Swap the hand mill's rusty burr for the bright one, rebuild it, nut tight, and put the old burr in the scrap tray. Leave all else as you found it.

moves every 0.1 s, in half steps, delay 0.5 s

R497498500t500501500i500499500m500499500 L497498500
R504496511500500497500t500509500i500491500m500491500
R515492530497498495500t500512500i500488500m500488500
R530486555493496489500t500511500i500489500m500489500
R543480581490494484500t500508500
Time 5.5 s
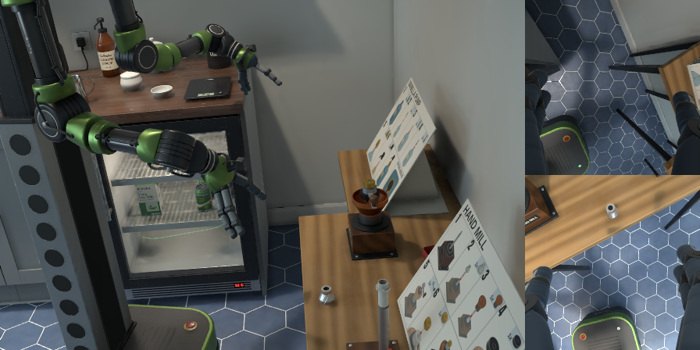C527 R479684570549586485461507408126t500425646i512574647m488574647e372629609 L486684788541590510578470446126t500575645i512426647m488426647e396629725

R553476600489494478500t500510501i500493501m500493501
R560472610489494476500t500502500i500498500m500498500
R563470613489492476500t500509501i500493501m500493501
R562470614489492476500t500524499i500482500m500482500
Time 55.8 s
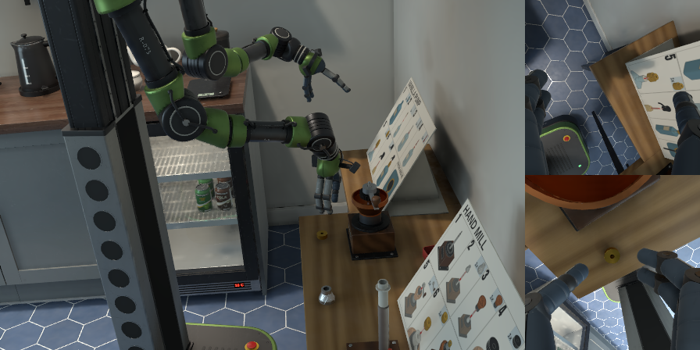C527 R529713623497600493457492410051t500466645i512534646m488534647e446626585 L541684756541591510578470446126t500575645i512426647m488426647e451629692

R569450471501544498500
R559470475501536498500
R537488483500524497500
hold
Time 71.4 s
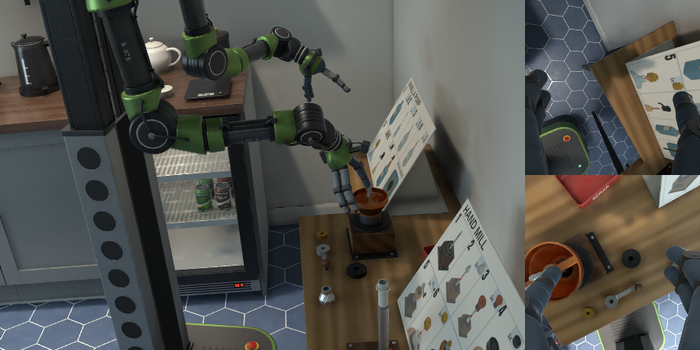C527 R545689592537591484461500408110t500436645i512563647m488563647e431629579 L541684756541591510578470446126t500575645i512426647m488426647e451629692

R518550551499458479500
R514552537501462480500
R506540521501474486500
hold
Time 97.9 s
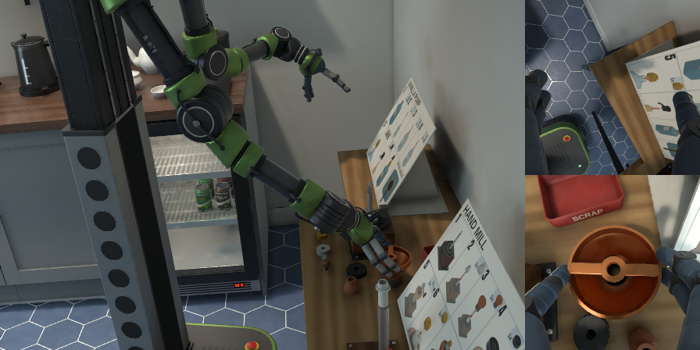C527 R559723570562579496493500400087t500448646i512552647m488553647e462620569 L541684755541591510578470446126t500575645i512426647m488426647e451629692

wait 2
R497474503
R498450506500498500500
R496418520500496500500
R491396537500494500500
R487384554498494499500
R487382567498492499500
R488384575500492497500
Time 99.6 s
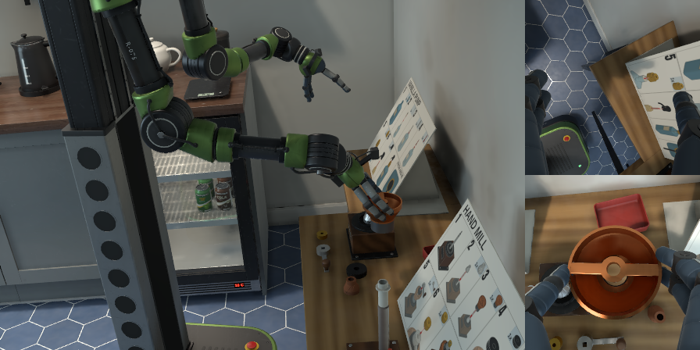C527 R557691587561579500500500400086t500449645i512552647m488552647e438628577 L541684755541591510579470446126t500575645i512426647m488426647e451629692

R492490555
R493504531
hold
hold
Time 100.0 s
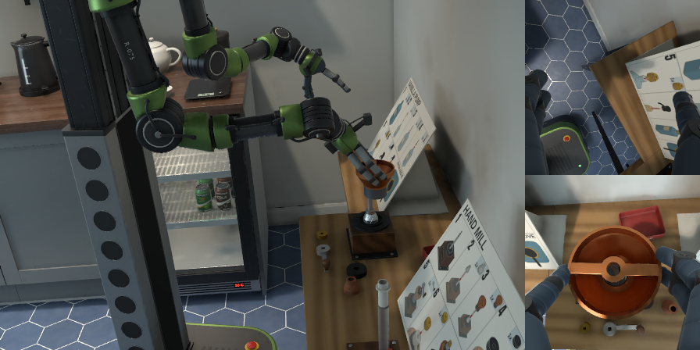C527 R555677602561579502504500400086t500449645i512552647m488552647e435628579 L541684756541591510578470446126t500575645i512426647m488426647e451629692

R497498500
hold
hold
R497500497
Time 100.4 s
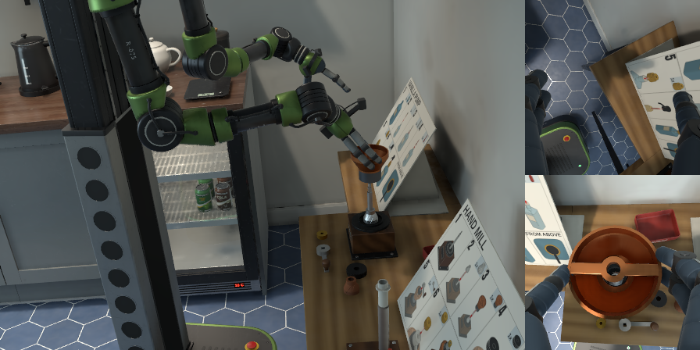C527 R554673612562579504507500400086t500449645i512552647m488552647e435628580 L541684756541591510578470446126t500575645i512426647m488426647e451629692

R495506496
R495512496
R495520496
R497532497
R497548497
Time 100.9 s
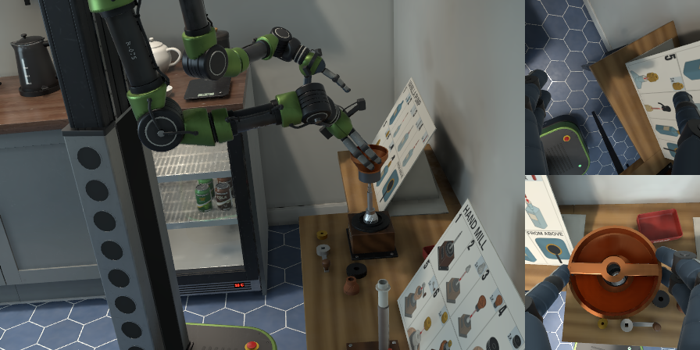C527 R554674614562579505508500400086t500449645i512552647m488552647e435628580 L541684756541591510578470446126t500575645i512426647m488426647e451629692

R497564497
R497578497
R497586497
R496590499
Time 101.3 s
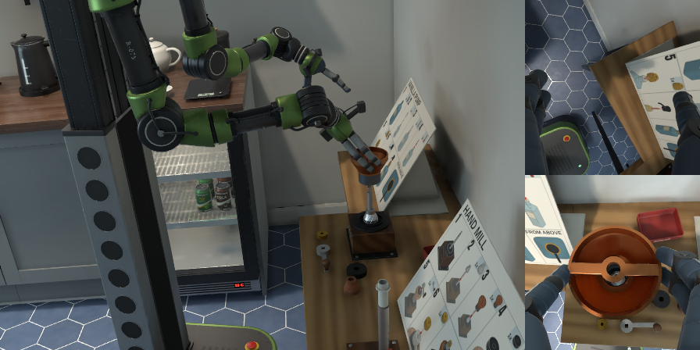C527 R554675613562579505508500400086t500449645i512552647m488552647e435628580 L541684756541591510578470446126t500575645i512426647m488426647e451629692

R496586499
R496576499
R494560498
R498542499
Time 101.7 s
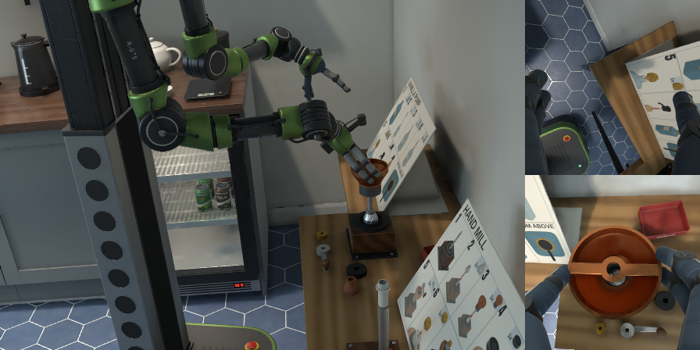C527 R554685613562579505508500400086t500449645i512552647m488552646e436628580 L541684756541591510578470446126t500575645i512426647m488426647e451629692

R498522499
hold
hold
hold
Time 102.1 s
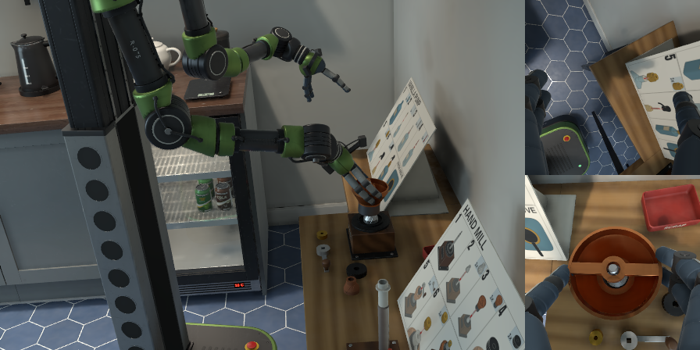C527 R553699613562579505508500400085t500449645i512552647m488552646e439627581 L541684756541591510578470446126t500575645i512426647m488426647e451629692

hold
Rt500512500i500489500m500490500
R498498499t500499500i500500501m500500501
Rt500499500i500501500m500502500
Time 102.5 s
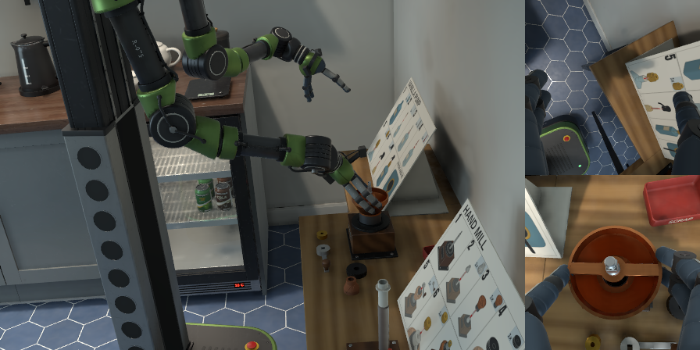C527 R553705613562578505508500400085t500449645i512552647m488551646e442627581 L541684756541591510578470446126t500575645i512426647m488426647e451629692

R498494499t500498500i500503500m500503500
R498480499t500497500i500503500m500503500
R498462499t500492500i500507500m500506500
R496442499i500504500m500506500
R496428499t500496500m500503500
R497428497
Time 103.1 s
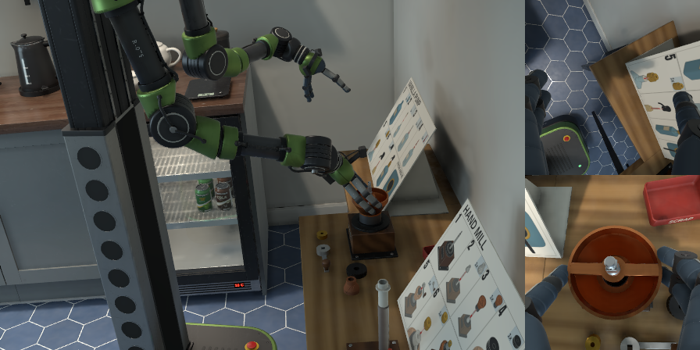C527 R553705613562578505508500400088t500448645i512553647m488553647e442627581 L541684756541591510578470446126t500575645i512426647m488426647e451629692

R498438499m500499500
R498460499
R498478499
hold
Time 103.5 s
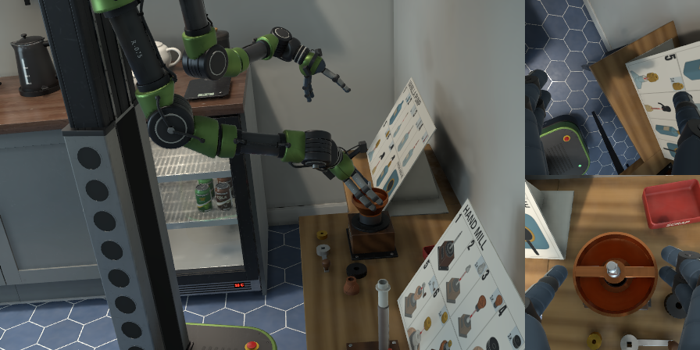C527 R554700613562578505508500400101t500441645i512559647m488559647e440627581 L541684756541591510578470446126t500575645i512426647m488426647e451629692

hold
hold
hold
hold
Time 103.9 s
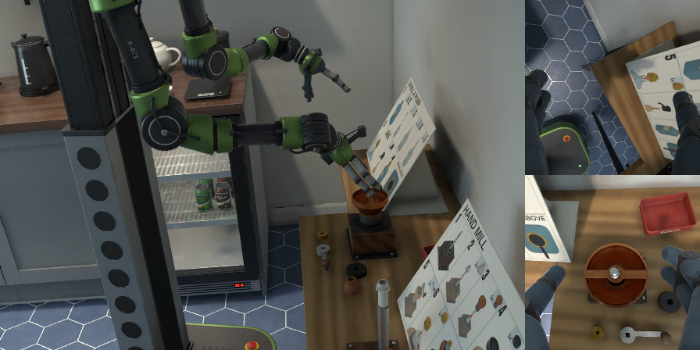C527 R553691613562579505508500400102t500440645i512559647m488560647e437628580 L541684756541591510578470446126t500575645i512426647m488426647e451629692

hold
R497500497
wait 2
R493484487501512506500t500509500i500492500m500492500
R489470473500524513500t500512500i500488500m500488500
R481464456501534518500t500512500i500488500m500488500
R474472443501540521500t500511500i500488500m500488500
R472488433502544523500t500506500i500496500m500496500
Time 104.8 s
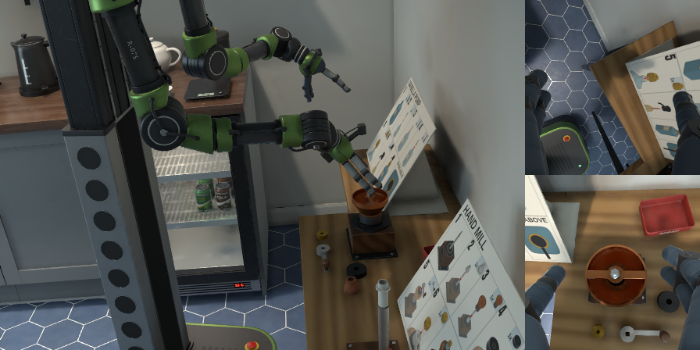C527 R553690613562578505508500400102t500440645i512559647m488559647e437628580 L541684756541591510578470446126t500575645i512426647m488426647e451629692

R471502431504546521500t500503500i500498500m500498500
R473518432505546522500t500504500i500497500m500497500
R473528435506546521500t500513498i500490499m500490499
R475540439506544521500t500504500i500497500m500497500
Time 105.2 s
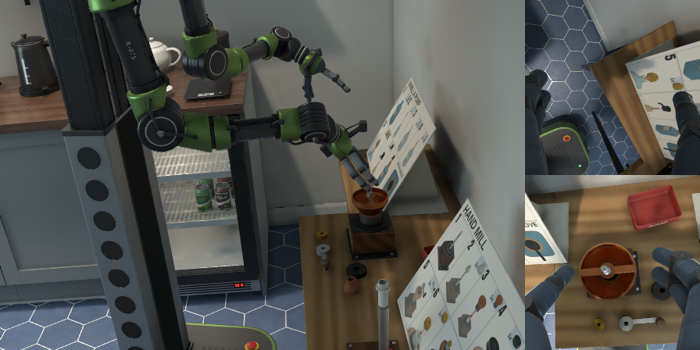C527 R552686609556583498496500400079t500452645i512548647m488548647e435628580 L541684756541591510578470446126t500575645i512426647m488426647e451629692

R477548446508544519500t500498500
R481554451509544520500i500503500
R484560456511544519500i500502500
R486564460513546518500
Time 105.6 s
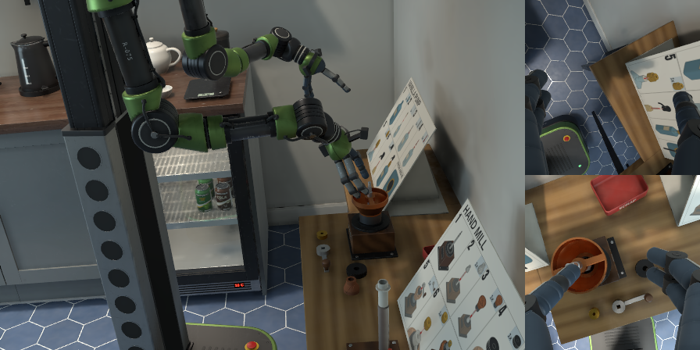C527 R547687598544589487471501404068t500458645i512543647m488543647e432628579 L541684756541591510578470446126t500575645i512426647m488426647e451629692

R486570466513546518500
R489572473515546517500
R490574477516544515500
R492574481517544514500
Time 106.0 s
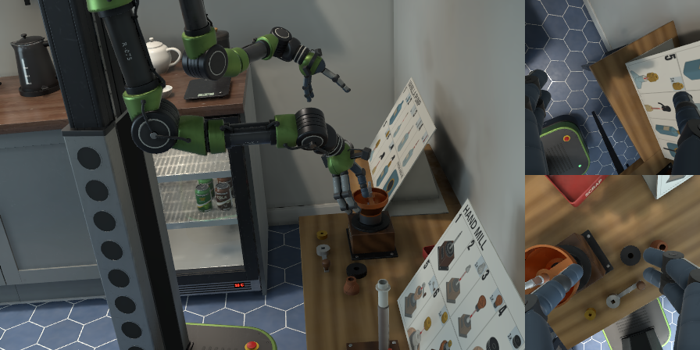C527 R544695589530594483449500414064t500459645i512540647m488540647e433628579 L541684756541591510578470446126t500575645i512426647m488426647e451629692

R495574483517544514500
R496576486518544512500
R496576489518544509500
R496574492518542509500
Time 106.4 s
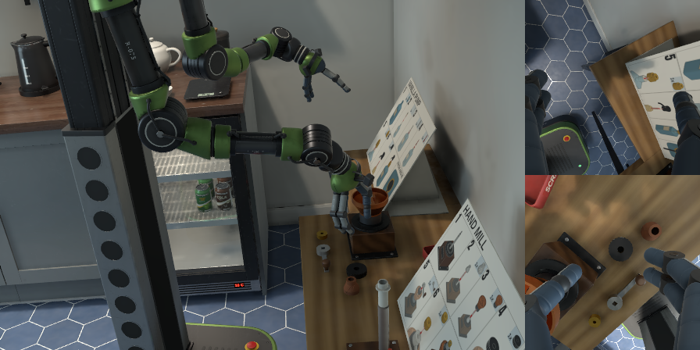C527 R542706584516597484429500429065t500458645i512541647m488541647e437628579 L541684756541591510578470446126t500575645i512426647m488426647e451629692

R497566495517538508500
R498546496512528504500
hold
hold
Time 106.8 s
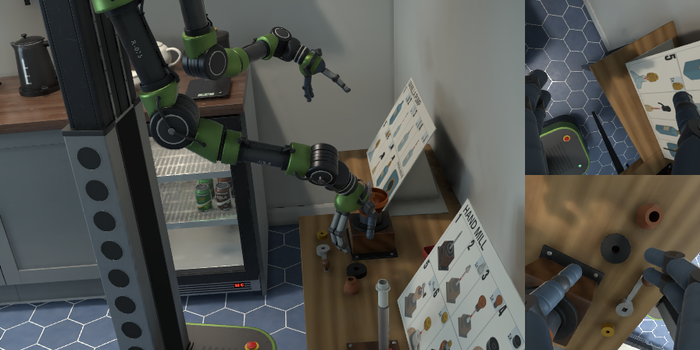C527 R541718582505599491414500449065t500458645i512541647m488541647e444627578 L541684756541591510578470446126t500575645i512426647m488426647e451629692

hold
hold
hold
R497518500t500504500i500496500m500496500
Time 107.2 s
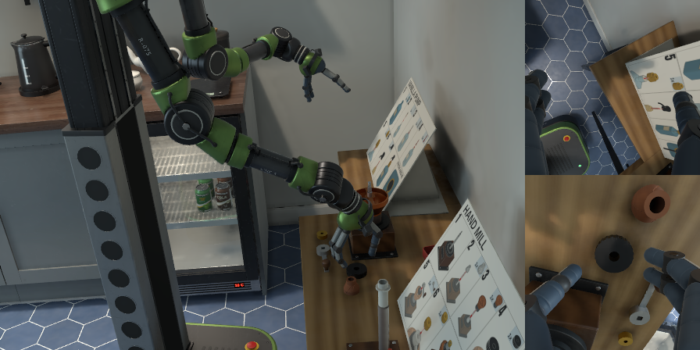C527 R541728581500600499406500466065t500458645i512541647m488541647e452624577 L541684755541591510578470446126t500575645i512426647m488426647e451629692

R497538500t500505500i500495500m500495500
R498546499t500505500i500495500m500495500
R497540497t500505500i500495500m500495500
R497526497t500505500i500495500m500495500
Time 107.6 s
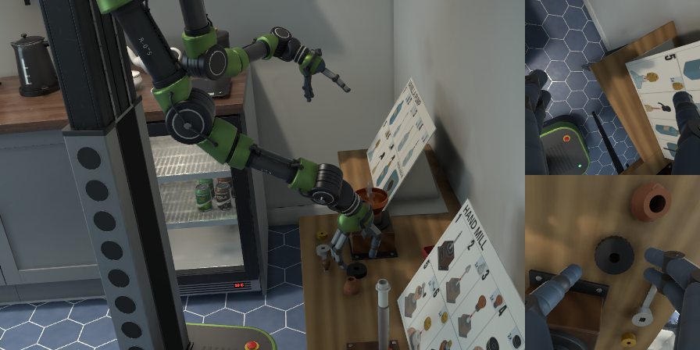C527 R541729581500600500405500468065t500458645i512541647m488541647e453624577 L541684756541591510578470446126t500575645i512426647m488426647e451629692

Rt500505500i500495500m500495500
Rt500505500i500495500m500495500
Rt500505500i500495500m500495500
Rt500505500i500495500m500495500
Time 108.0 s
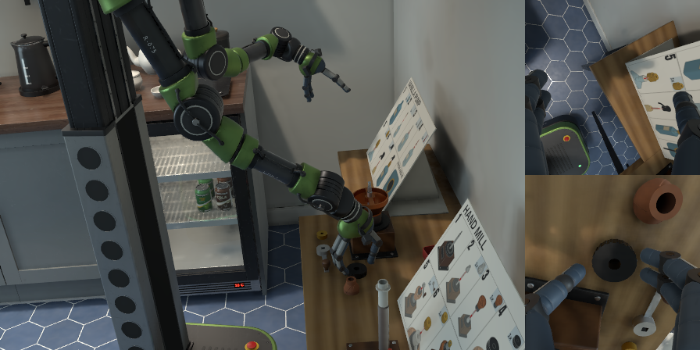C527 R541734581500600500405500468056t500463645i512536647m488536647e457622577 L541684756541591510578470446126t500575645i512426647m488426647e451629692

Rt500500501i500499500m500499500
Rt500506499i500496499m500495499
Rt500512497i500491498m500490498
Rt500517495i500487497m500487497
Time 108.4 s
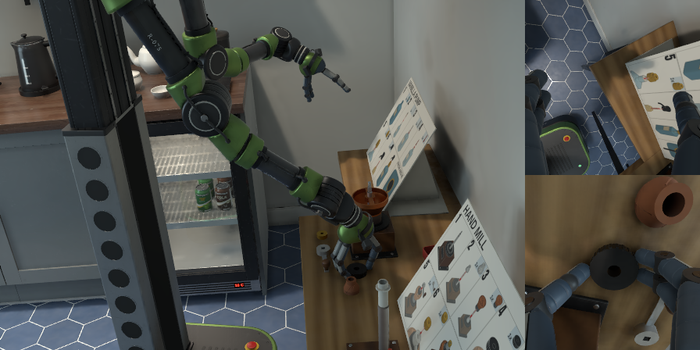C527 R541737581500600500405500468046t500468645i512531647m488532647e462621577 L541684756541591510578470446126t500575645i512426647m488426647e451629692

Rm500487497
R498494499t500516496i500486497m500485497
R498476499500494500500
R500452500500486500500
R497428503500474500500
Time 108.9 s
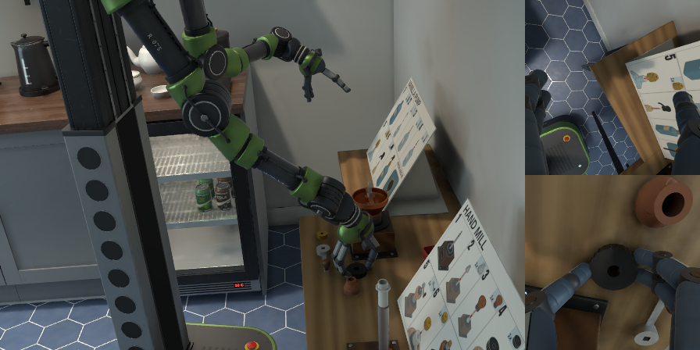C527 R541737581500600500405500468043t500470646i512530647m488531647e462620577 L541684756541591510578470446126t500575645i512426647m488426647e451629692

R499412504500464500500
R500404510500456500500
R504402514500452500500
R508404519500452500500
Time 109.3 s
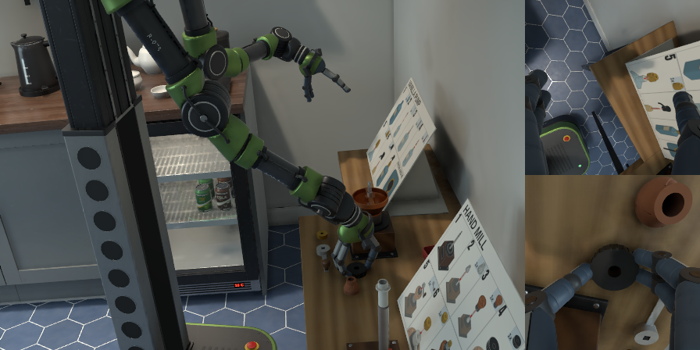C527 R541736581500600500406500467041t500471645i512529647m488530647e461621577 L541684756541591510578470446126t500575645i512426647m488426647e451629692

R508406525500452500500
R512408530500450500500
R514410537500450503500
R516414544500450503500
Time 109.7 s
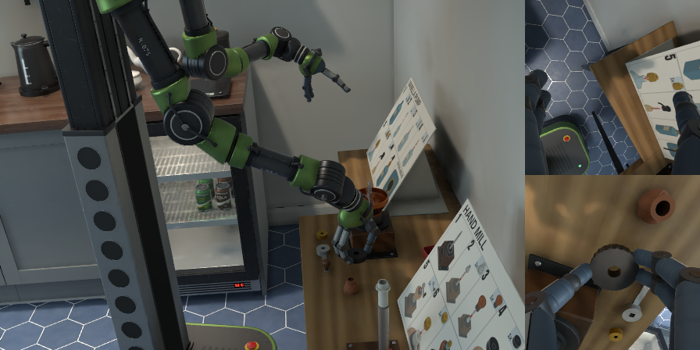C527 R541724582500600500412500452041t500471645i512529647m488530647e451625577 L541684756541591510578470446126t500575645i512426647m488426647e451629692

R518416548500450503500
R521420553500450500500
R523426557500452500500
R527432563500452500500
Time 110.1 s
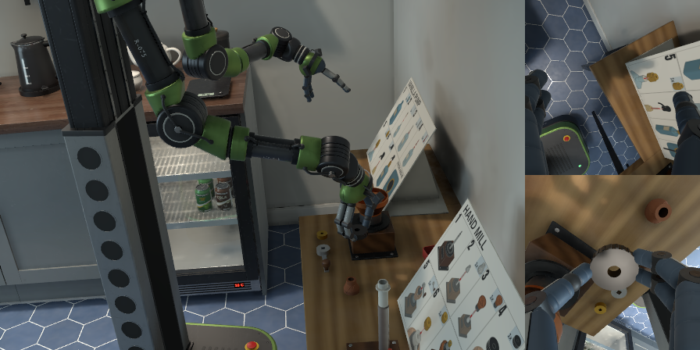C527 R543709586501600499428500430041t500471645i512529647m488530647e448626577 L541684755541591510578470446126t500575645i512426647m488426647e451629692

R527440568500452500500
R529452575500450500500
R530468578502452501500
R524494566502456501500
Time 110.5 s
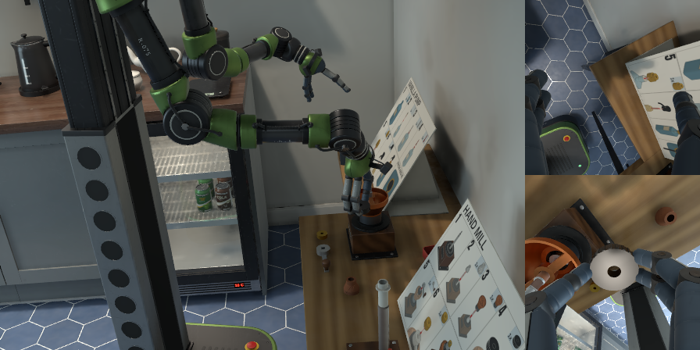C527 R546696593500600499450499413041t500471645i512529647m488530647e452624578 L541684756541591510578470446126t500575645i512426647m488426647e451629692

R518518548502462501500
R509522528500474500500
hold
hold
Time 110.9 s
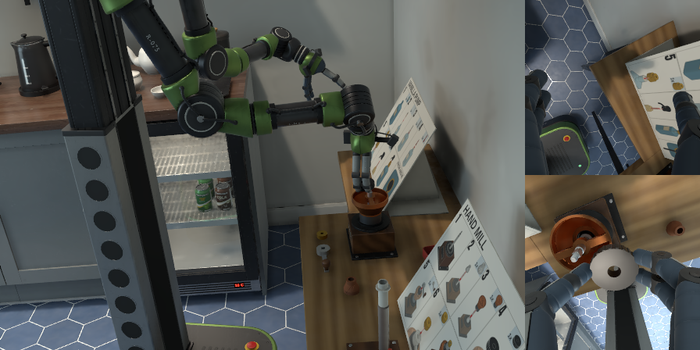C527 R550686603500600498475499403041t500471645i512529647m488530647e460622581 L541684756541591510578470446126t500575645i512426647m488426647e451629692

hold
hold
R498500499
hold
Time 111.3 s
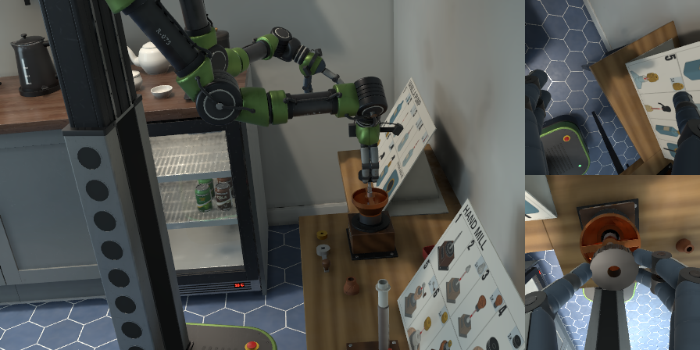C527 R554687613500600499496499400041t500471645i512529647m488530647e468617584 L541684756541591510578470446126t500575645i512426647m488426647e451629692

hold
R500502497
R500506497
R500512497
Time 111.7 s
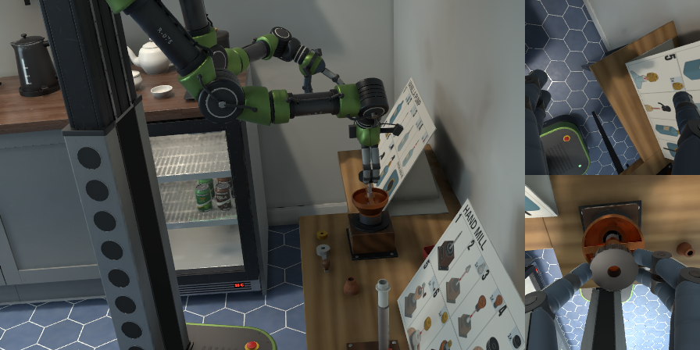C527 R554688613500600499499499400041t500471645i512529647m488530647e469617585 L541684756541591510578470446126t500575645i512426647m488426647e451629692

R498518499
R498526499
R497534497
R497544497
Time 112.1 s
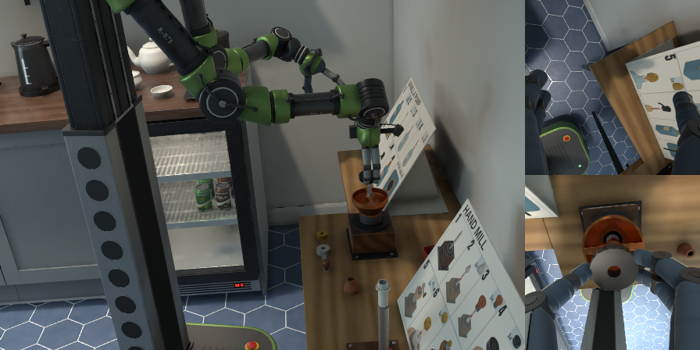C527 R554688613500600499499499400041t500471645i512529647m488530647e469617585 L541684756541591510578470446126t500575645i512426647m488426647e451629692

R497550497
R497544497
R497534497
hold
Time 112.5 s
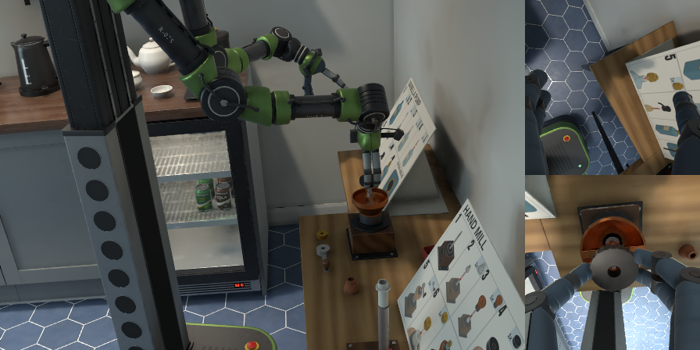C527 R555692613500600499499499400041t500471645i512529647m488530647e470616585 L541684756541591510578470446126t500575645i512426647m488426647e451629692

hold
R498502499
hold
hold
